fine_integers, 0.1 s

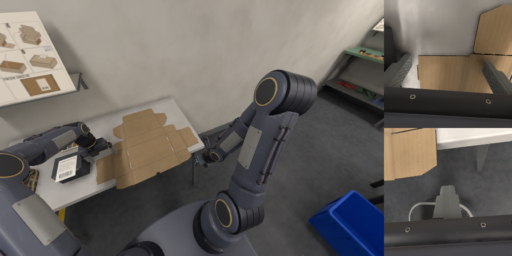R 347 -219 -1, 41 23 -88, 5 -97 -23, 0. L 590 230 18, 0 -6 -100, -1 -100 6, 110. Base. Camera 44 -35 664, 60 -30 -74, -45 -90 0
34664,-21853,-87,-28338,-5,-6129,0,58976,22982,1773,30840,-106,-68,11000,0,0,0

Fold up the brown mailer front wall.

34652,-21864,-81,-28342,-2,-6121,0,58954,22731,1786,30842,-105,-67,11000,2,-18,0
